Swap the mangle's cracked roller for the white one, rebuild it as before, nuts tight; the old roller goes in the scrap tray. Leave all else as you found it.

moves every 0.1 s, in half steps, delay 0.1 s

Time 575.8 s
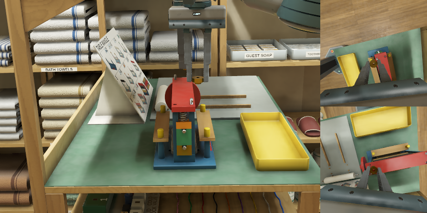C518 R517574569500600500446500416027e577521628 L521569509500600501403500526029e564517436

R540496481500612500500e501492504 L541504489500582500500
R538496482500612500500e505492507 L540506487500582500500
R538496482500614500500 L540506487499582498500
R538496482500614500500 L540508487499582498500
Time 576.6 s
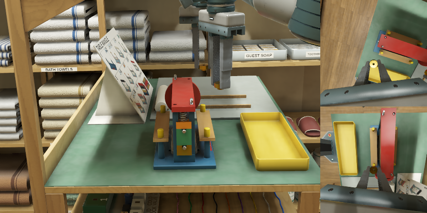C518 R530573562500600500407500538027e579518631 L534573505500600501470500595029e566521428

R537496480500612500500 L525540493499548498500
R537498480500610500500e501488497 L519550495499536498500
R536502482499606498500e502488499 L514560497500528500500
R533516486499594498500e500498500 L510572498500516500500
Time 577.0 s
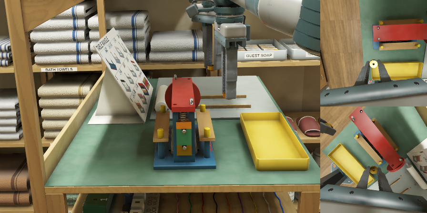C518 R536573558500600500452500588027e579515631 L538581504501600500498500600029e567527425

R527534488498580501500e499510503 L506580500
R522558490500558500500 L504584500500502500500
R515578494500540500500 L502586499
R509596497500522500500 L502588499
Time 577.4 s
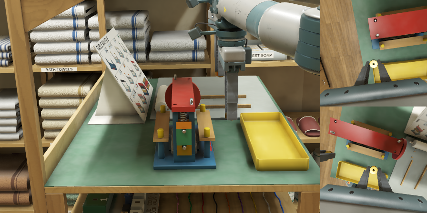C518 R540581556500600500497500600027e579518632 L539595504501600500504500600029e567535424

R504610500 L502588499
R503616501e494570502 L503588501
R503620501e496568501 L503586501
R503620501498500501500e497568497 L503578501e501534504
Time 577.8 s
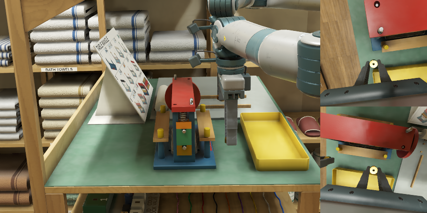C518 R541600556500600500504500600027e578530632 L539611504501600500504500600029e567544424

R503616501 L503566501e502536506
R503596501 L503548501e501526504
R502570499 L503532501e501524504
R502542499 L502516499
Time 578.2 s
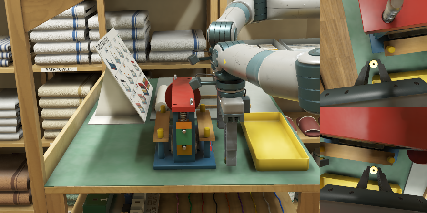C518 R541620556500600500504500600027e578540632 L539623504501600500504500600029e568549425

R502522499 L502508499
R503508501
R503502501 L503500501
hold
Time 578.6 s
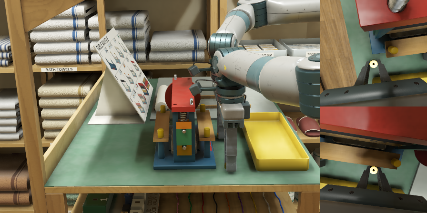C518 R541625556500600500504500600027e578542632 L539625504501600500504500600029e568550425

hold
R503498501500500500515 L503498501500500500513
hold
hold
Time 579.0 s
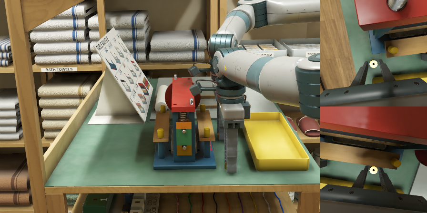C518 R541625556500600499504501600042e578542632 L539625504501600500504500600042e568550425

R502498499
R502496499
R502486499 L500492500
R503472501 L500486500
R503446501 L502472499
R503424501 L503458501
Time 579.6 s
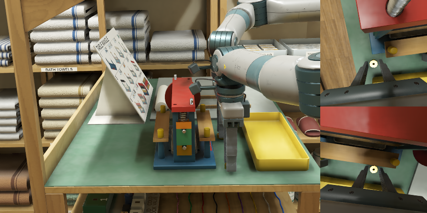C518 R541621556500600500504500600042e578540632 L539623504501600500504500600042e568549425

R502400499 L503444501
R502388499 L503434501
R497380499500496500500e500432496 L502424499
R493378498500488500532e501426491 L502420499
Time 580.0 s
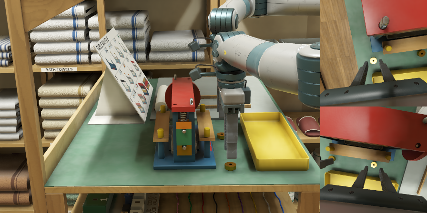C518 R541602556500600499503501600042e578530633 L539612504501600500504500600042e567544424

R483380495500472500500e497434480 L502416499
R473384491502454499500e496442472 L504414499
R460400485502434499500 L504416492
R450418480500418500500 L507422485
